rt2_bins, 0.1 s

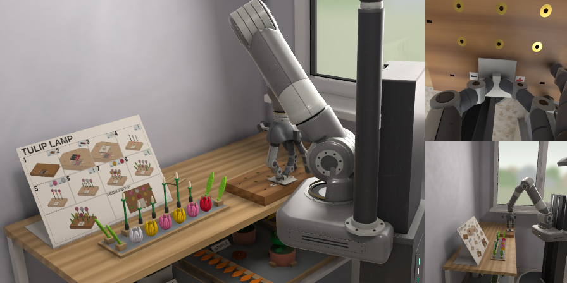R 315 -295 862, -1 7 -100, -34 -94 -7, 8, tips 0 -17 175, 30 94 176, 0 15 177, -30 94 176. Base. Camera -342 1381 1608, 45 -83 -33, -89 -46 -6

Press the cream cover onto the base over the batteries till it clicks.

0 128 128 128 126 127 126 255 128 128 128 128 128 128 128 128 128 128 128 128 128 128 128
